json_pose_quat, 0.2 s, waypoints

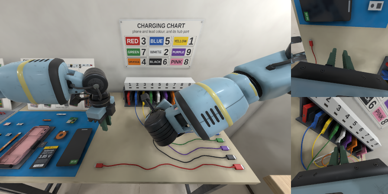R 564 -61 108, 90 -10 -43, 28 -64 72, 7. L 479 168 71, -9 4 -100, 98 -19 -9, 21. Base. Head 0 37. Camera 217 0 425, 80 0 -61, 0 -100 0
{"right": {"position": [0.564, -0.061, 0.108], "rotation": [0.262, 0.778, 0.335, 0.463], "gripper": 0.007}, "left": {"position": [0.479, 0.168, 0.071], "rotation": [0.042, -0.771, -0.635, 0.021], "gripper": 0.021}, "base": [0.000, 0.000, 0.000], "head": [0.000, 0.650]}

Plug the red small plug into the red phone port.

{"right": {"position": [0.573, -0.085, 0.108], "rotation": [0.221, 0.819, 0.283, 0.448], "gripper": 0.000}, "left": {"position": [0.429, 0.179, 0.057], "rotation": [0.024, -0.743, -0.668, 0.015]}}
